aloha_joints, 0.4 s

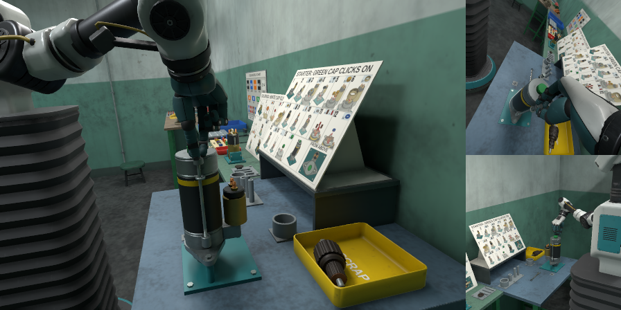R joints 55 42 47 62 -111 -89, 489 -501 252, 0 0 -100, 28 96 0, 4, tips 15 35 125, 24 53 126, 6 54 125, -10 40 66, -21 39 60. Torso joints 445. Base. Camera 461 -973 361, 18 95 -25, 98 -20 -7
[0.962, 0.727, 0.820, 1.091, -1.946, -1.550, 0.04, 0.015, 0.035, 0.125, 0.024, 0.053, 0.126, 0.006, 0.054, 0.125, -0.010, 0.040, 0.066, -0.021, 0.039, 0.060, 0.445, 0.000, 0.000, 0.000]

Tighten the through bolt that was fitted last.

[0.944, 0.734, 0.841, 1.107, -1.930, -1.519, 0.00, 0.016, 0.044, 0.121, 0.023, 0.047, 0.123, 0.006, 0.051, 0.123, -0.010, 0.040, 0.063, -0.021, 0.039, 0.057, 0.445, 0.000, 0.000, 0.000]
